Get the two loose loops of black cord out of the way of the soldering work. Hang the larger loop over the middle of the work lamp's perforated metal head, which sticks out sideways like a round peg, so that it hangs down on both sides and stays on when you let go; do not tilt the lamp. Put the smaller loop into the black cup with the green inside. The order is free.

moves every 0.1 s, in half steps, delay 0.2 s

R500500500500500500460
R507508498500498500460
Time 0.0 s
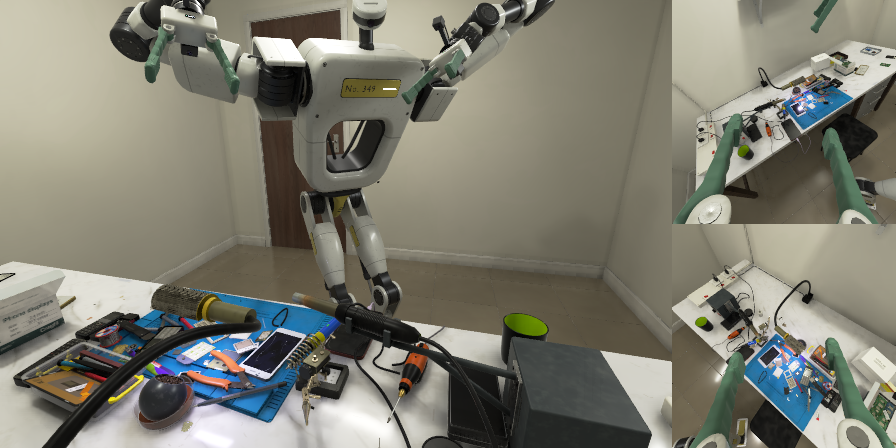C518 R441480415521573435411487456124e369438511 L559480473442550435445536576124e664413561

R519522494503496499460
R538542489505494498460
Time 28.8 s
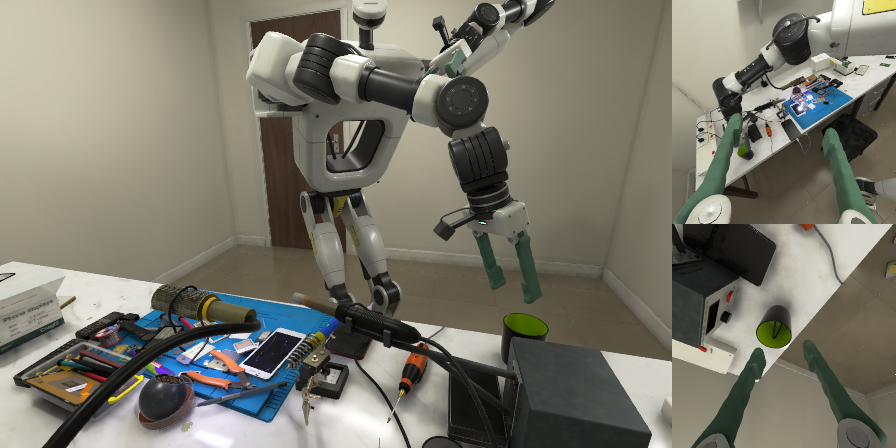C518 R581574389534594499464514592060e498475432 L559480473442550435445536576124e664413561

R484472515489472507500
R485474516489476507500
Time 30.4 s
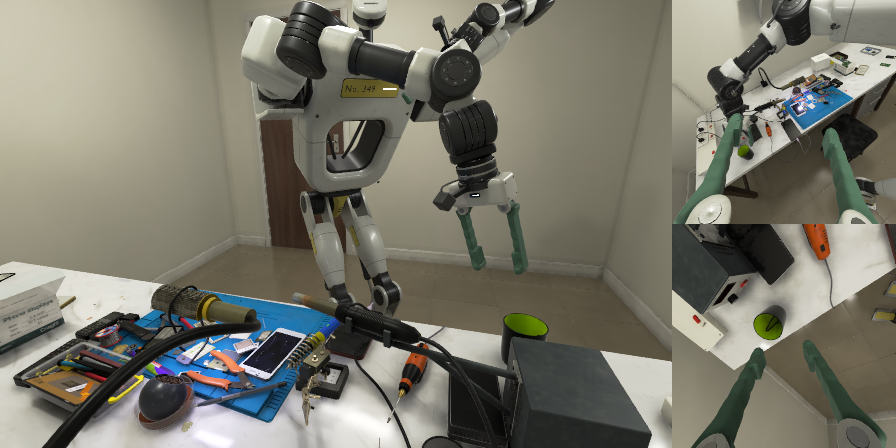C518 R576565394529595496438523575060e492462430 L559480473442550435445536576124e664413561

hold
hold
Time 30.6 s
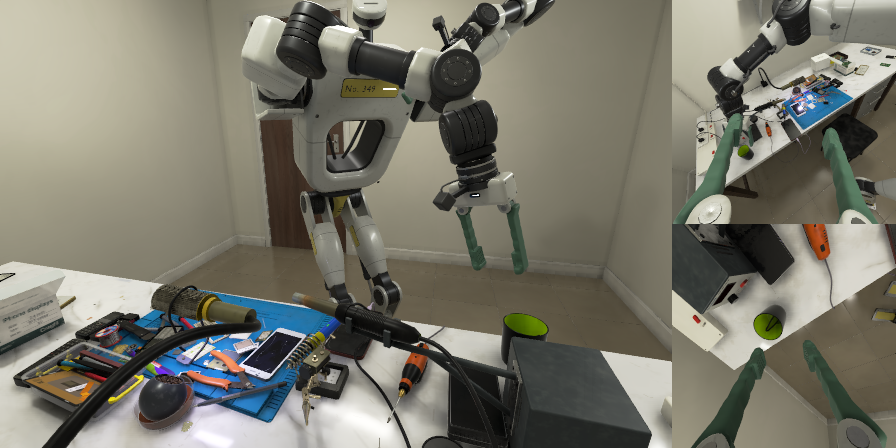C518 R576565394529595496438523575060e492462430 L559480473442550435445536576124e664413561

hold
hold
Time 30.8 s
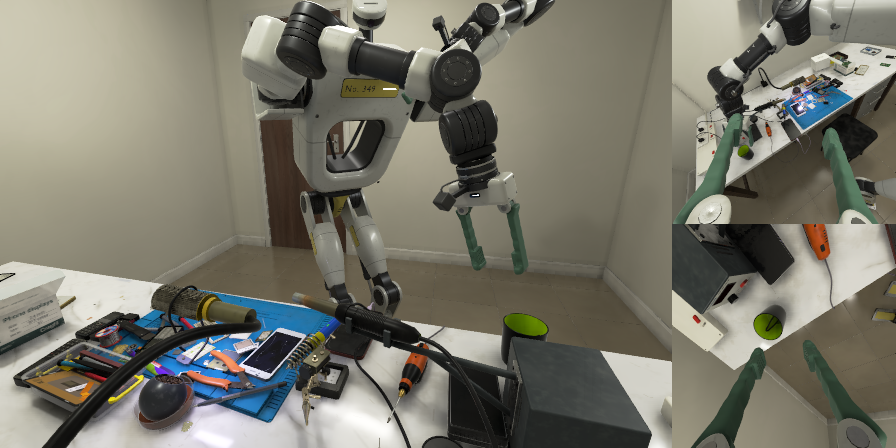C518 R576565394529595496438523575060e492462430 L559480473442550435445536576124e664413561

hold
hold
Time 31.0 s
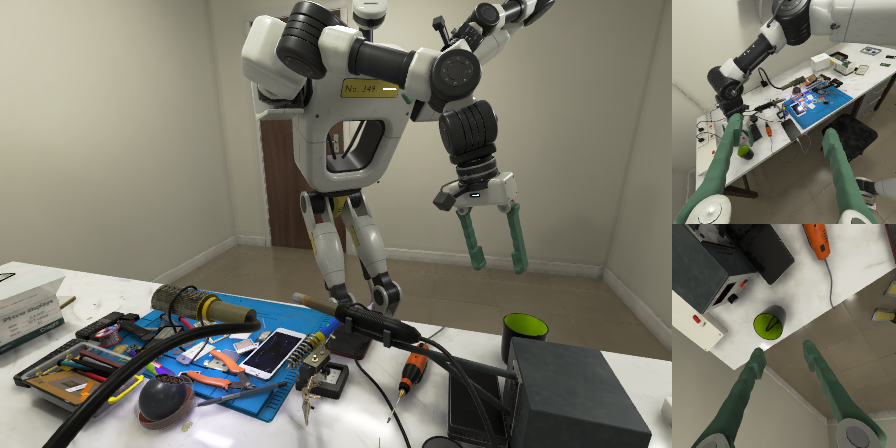C518 R576565394529595496438523575060e492462430 L559480473442550435445536576124e664413561

done
